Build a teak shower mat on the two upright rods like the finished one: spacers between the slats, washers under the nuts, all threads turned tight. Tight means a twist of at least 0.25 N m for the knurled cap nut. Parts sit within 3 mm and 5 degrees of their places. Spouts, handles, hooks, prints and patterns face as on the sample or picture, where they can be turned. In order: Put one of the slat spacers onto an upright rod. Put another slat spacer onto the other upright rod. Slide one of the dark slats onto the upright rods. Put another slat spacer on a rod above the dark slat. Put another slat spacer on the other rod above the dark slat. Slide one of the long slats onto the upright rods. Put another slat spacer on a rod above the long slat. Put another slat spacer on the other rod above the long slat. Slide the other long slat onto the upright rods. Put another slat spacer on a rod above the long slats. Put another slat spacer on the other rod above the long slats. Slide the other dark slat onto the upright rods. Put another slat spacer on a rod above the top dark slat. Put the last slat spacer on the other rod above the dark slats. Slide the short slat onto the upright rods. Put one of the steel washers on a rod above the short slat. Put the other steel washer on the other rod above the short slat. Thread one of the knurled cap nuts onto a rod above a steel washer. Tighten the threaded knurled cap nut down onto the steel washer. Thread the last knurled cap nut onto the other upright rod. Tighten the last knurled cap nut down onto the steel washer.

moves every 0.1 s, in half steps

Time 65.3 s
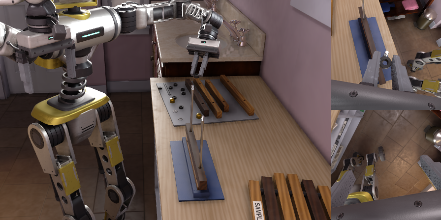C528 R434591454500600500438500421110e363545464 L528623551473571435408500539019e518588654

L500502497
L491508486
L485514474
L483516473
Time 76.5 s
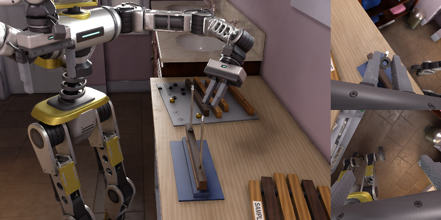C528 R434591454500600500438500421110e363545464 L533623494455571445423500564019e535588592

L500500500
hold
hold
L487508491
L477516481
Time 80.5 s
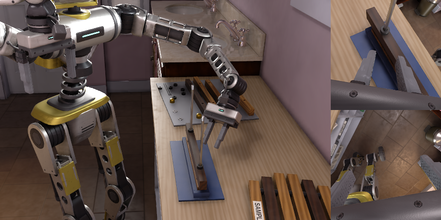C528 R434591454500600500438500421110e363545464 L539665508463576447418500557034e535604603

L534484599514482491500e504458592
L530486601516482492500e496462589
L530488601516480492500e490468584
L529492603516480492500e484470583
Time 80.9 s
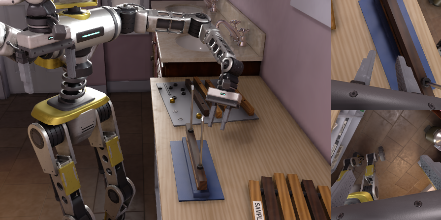C528 R434591454500600500438500421110e363545464 L546662530476584451410500545034e534596622

L525494605518482493500
L522496605518482496500
L522500605516480495500
L519504606516480495500
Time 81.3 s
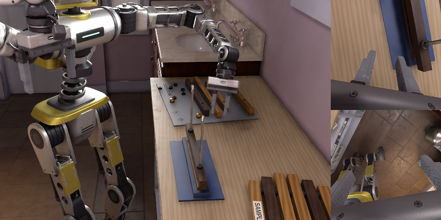C528 R434591454500600500438500421110e363546464 L551661553487590459405500531034e528592639

L516504606518482496500
L515508608518482496500
L512510608518482496500
L509514609518480499500
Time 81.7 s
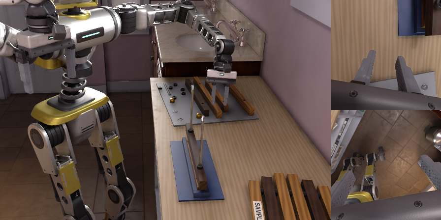C528 R434591454500600500438500421110e363546464 L554663577495595470401500517034e520590652

L508516608518480499500
L506518606517482497500
L502520606516482499500
L501522607517482500500
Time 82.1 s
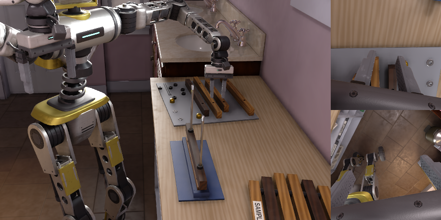C528 R434591454500600500438500421110e363546464 L555667600500598481400500502034e510590662

L502524606517482500500
L500524604517482500500
L499522599516482502500
L499518586513486502500
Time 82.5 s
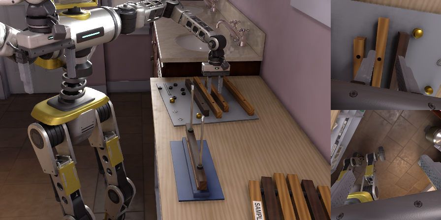C528 R434591454500600500438500421110e363546464 L555672623501600493401500489034e503588668

L499516569512488501500
L500512547507492500500
Re498500499 L500506530504494501500e491506506
L498502516
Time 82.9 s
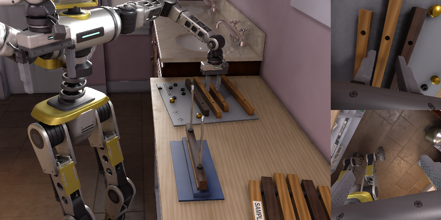C528 R434591454500600500438500421110e363546464 L555674634500600499402500482034e500588670

L501500506
hold
hold
hold
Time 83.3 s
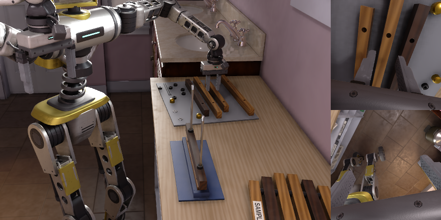C528 R434591454500600500438500421110e363546464 L555674635500600500402500482034e499588670

L497504515
L494508532
L489514556
L487518572
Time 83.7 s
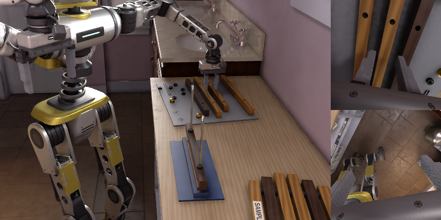C528 R434591454500600500438500421110e363545464 L553676644500600500402500482034e496588671

L484520583
L486522584
L487526572
L490532554e494506505
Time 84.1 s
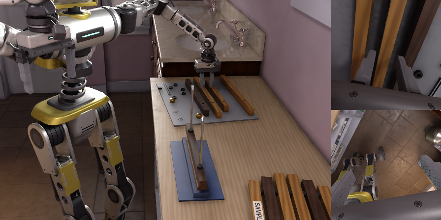C528 R434591454500600500438500421110e363545464 L550682661500600500402500482034e491587674

L496540529
L500542510
L500534500
L500524500
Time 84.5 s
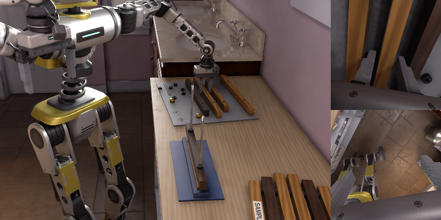C528 R434591454500600500438500421110e363545464 L550690663500600500402500482034e495588672

L498512499
L500506500
hold
L500500500
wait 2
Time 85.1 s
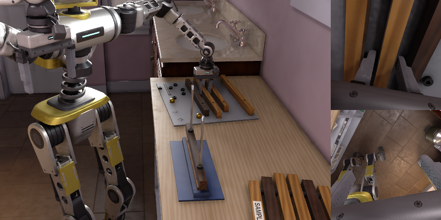C528 R434591454500600500438500421110e363545464 L549691663500600500402500482034e496588672

L500500500500500500483
hold
hold
hold
hold
L500500500500500500493
L500500500500500500504
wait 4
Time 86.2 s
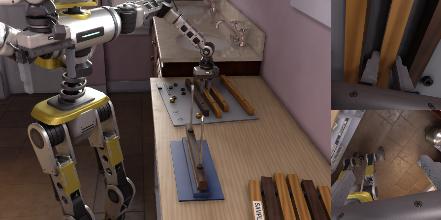C528 R434591454500600500438500421110e363545464 L549691663500600500402500482022e496588672

L500480500
L500458497
L498432489
L495414476e457490518
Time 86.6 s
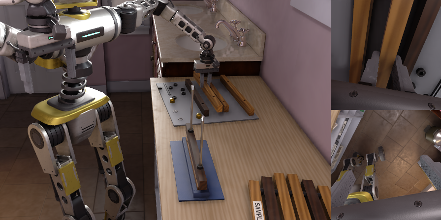C528 R434591454500600500438500421110e363545464 L549683662500600500402500482022e491587674

L489412455e459492515
L484422431500502500500e470494510
L480430419
L482434413
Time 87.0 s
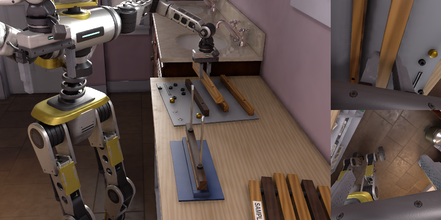C528 R434591454500600500438500421110e363545464 L546665649500600501402500482022e484585676

L480436413499502502500
L480436413499504502500
L480436413
L481436411498502499500e531512488
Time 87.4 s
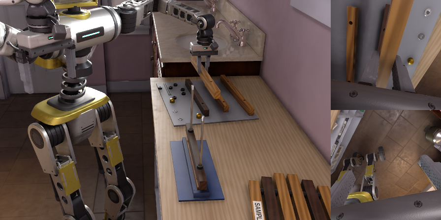C528 R434591454500600500438500421110e363545464 L541649627500600501401500484022e487584675

L481436411498502499500
L481436414499504502500
L480438413499504502500
L479438410
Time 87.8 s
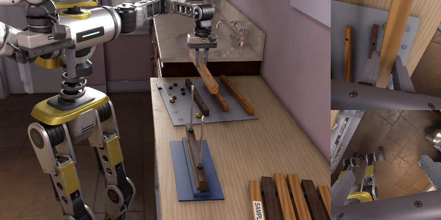C528 R434591454500600500438500421110e363545464 L537636608500600500401500486022e498586671

L478440409500502500500
L478442409500504500500
L477448406
L476452405497502500500
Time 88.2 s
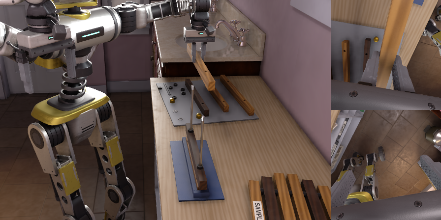C528 R434591454500600500438500421110e363545464 L532624588500600501401500488022e514586658

L472458403499504502500e570486412
L471464401500504500500
L469476400498504499500
L467488404
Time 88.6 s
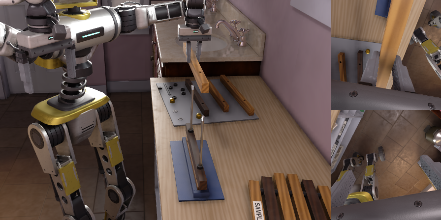C528 R434591454500600500438500421110e363545464 L525617567500600500400500491022e529583638

L470502416499504502500
L475512432500504500500
L482514454
L487510473
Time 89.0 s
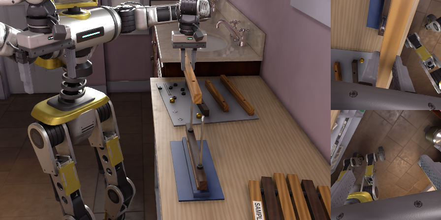C528 R434591454500600500438500421110e363545464 L521619554500600501400500492022e534583622

L493506485
hold
hold
L500500500
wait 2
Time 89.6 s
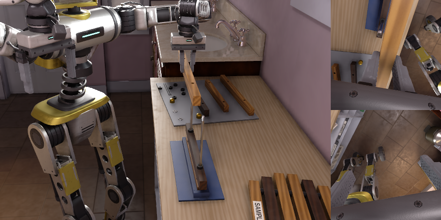C528 R434591454500600500438500421110e363545464 L520620552500600500400500492022e535583620

L503500485
L509502464
L515506439
L518508421
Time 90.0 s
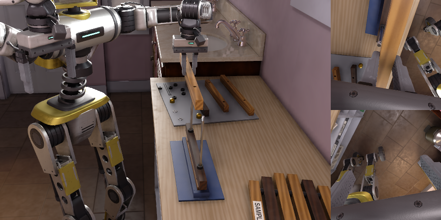C528 R434591454500600500438500421110e363545464 L522621545500600501400500492022e536583613

L518508419e503496428
L517508423e499492434
L515506436
L513504452
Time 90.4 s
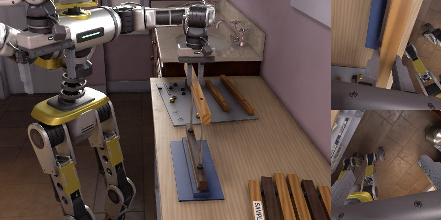C528 R434591454500600500438500421110e363546464 L526623529500600501400500492022e536583598

L508504469
L503510485
L502510494
L501510498
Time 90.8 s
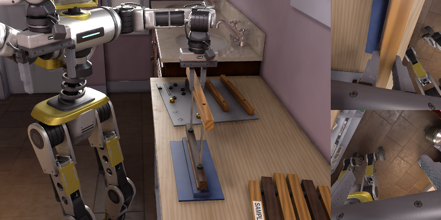C528 R434591454500600500438500421110e363546464 L527625525500600500400500492022e536583595

L500510500
L499512502
L499510502
L500510500
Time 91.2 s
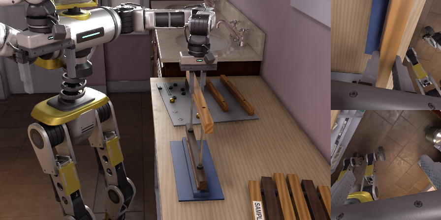C528 R434591454500600500438500421110e363546464 L527628525500600501400500492022e536585595

hold
hold
hold
L500518500
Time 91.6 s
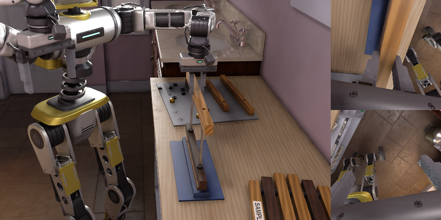C528 R434591454500600500438500421110e363546464 L527628525500600500400500492022e536585595

L500540500
L500564500
L500580500
L499588502
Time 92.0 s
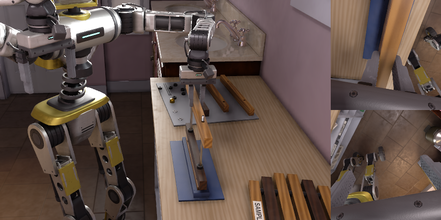C528 R434591454500600500438500421110e363546464 L527641524500600500400500492022e536591596

L499590502
L500588500
L498584499
L498568499
